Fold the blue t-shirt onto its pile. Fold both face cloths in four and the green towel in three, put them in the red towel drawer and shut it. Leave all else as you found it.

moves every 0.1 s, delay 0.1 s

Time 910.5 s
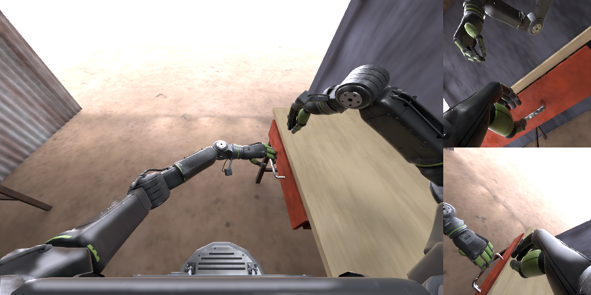C549 R562586346500600500484500599002t515539624i521555626m504556625r487556621l472558609e619568278 L550633344570571499429570501029t515476624i521431625m504431625r488430622l472429610e448602296 E500549

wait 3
L499500499
hold
hold
Rt500499500i500501500m500501500r500501500l500501500 L499498499t500501500i500498500m500498500r500498500l500498500
R498498498t500487500i500513500m500512500r501509500l499511500 L496497499t500513500i500486500m500487500r500488500l500486500
R497498497t500475500i500520500m500521500r500522500l499519501 L493496499499499501500t500525500i500475500m500477500r500478500l500476497
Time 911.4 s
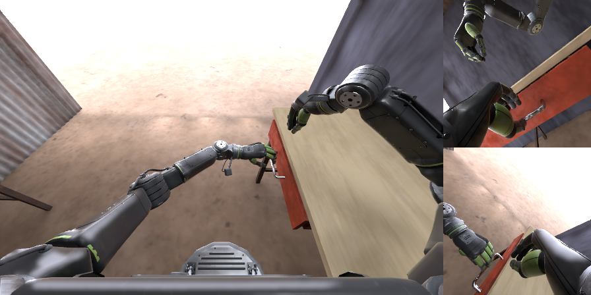C549 R562586346500600500484500599004t515538624i521556626m504557625r487557621l472559609e619568278 L549633344570571499429570501031t515476624i521430625m504429625r488429622l472428610e447603296 E500549

R496497497t500466500i500528501m500533500r500528501l499530499 L490495499499499502500t501530500i500469499m500469500r500472502l498472493
R496496496500499500500t500466500i500537499m500537500r500536501l500534494 L488493498499498502500t501522499i500479499m500477500r500476500l500482493
R496496495t500475499i500529499m500528500l501521494 L484492498498498503500t500514498m500486499r500486499l500491495
R496496494t500484497m500516499r500516499l501512494 L482491497498498503500i500496499r500493498l501497498
R495495494500499500500t500493498i500505498r500509499l501506497 L482490498498497503500e476490505
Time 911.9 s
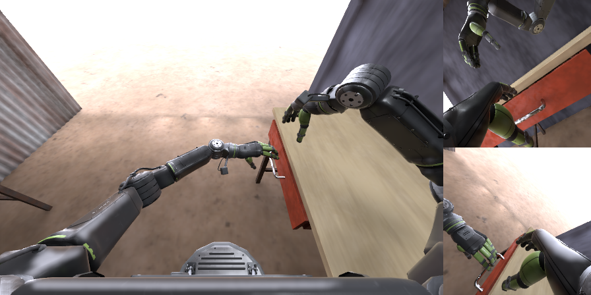C549 R561585344500600500484500599096t515493624i521603625m504603626r487600623l472598606e619568278 L543631344567574499426567497096t515511623i521396625m504395625r487395622l472399604e437601297 E500549

R495495494 L482491498498497503500
R495496494 L481490499498498503500
R495496494 L481491498497498503500
R495495494500499500500 L482491498497497504500
R495495494 L482491498498497504500
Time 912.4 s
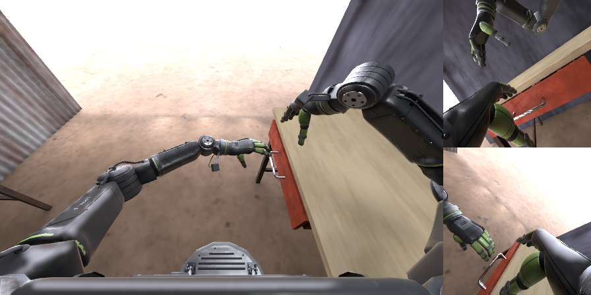C549 R559583342500600499483500598096t515488623i521601626m504607625r487607622l472603603e619567278 L533626343562578499422562490096t515513623i521394624m504394625r487393621l473398603e425594299 E500549

R495495494501499500500 L482490498498498503500
R495495494 L481491498498498503500
R495496494500499500500 L481491496498497504500
R495496494 L482491495498497504500e481479503
R495496493 L483491495498497504500
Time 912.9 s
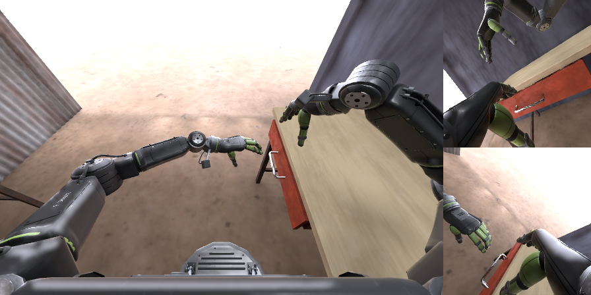C549 R556581339500600500481500598096t515488623i521601626m504607625r487607622l472603603e619566279 L522621341556583499418555482096t515513623i521394624m504394625r487393621l473398603e414585300 E500549

R495497493500499499500 L482491495498497504500
R495497493 L482491494498496504500
R494497493500499500500 L482491494498496505500
R494496493 L483491494499497505500
R495496494500499500500 L483491494499497504500
